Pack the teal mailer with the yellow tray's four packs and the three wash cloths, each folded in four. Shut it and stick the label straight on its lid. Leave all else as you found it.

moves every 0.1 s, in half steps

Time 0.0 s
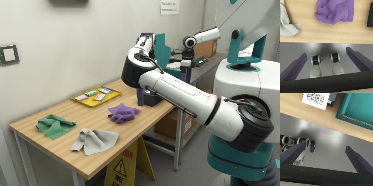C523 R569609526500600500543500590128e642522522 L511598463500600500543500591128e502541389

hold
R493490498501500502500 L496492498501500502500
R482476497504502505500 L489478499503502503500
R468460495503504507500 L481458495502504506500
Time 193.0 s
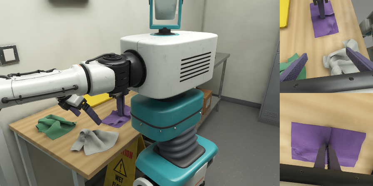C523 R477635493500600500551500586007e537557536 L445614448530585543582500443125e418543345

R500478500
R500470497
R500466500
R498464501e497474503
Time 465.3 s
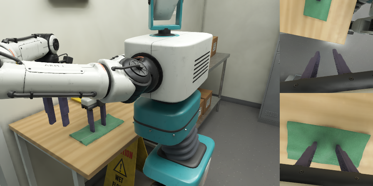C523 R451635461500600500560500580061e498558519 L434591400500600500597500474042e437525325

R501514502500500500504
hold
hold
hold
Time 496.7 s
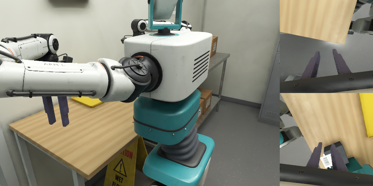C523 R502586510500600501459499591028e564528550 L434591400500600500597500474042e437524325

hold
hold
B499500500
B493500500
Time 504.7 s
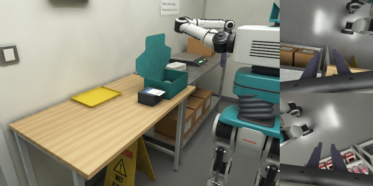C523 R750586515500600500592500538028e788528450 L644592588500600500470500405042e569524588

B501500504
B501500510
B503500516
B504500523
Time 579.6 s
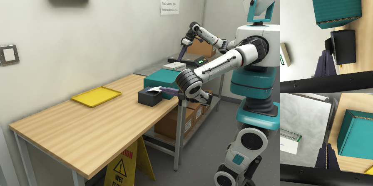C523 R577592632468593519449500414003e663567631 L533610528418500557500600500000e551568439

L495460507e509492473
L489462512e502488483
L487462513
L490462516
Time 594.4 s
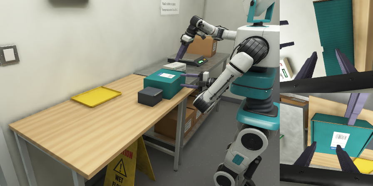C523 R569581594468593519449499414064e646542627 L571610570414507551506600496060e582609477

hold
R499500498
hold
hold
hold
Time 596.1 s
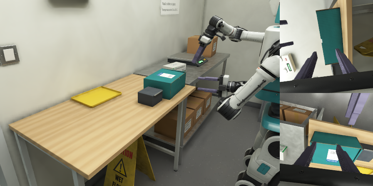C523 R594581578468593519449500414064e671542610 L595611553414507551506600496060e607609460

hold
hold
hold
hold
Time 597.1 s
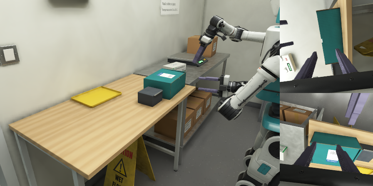C523 R595581577468593519449500414064e671542609 L596610552414507551506600496060e607609459

done
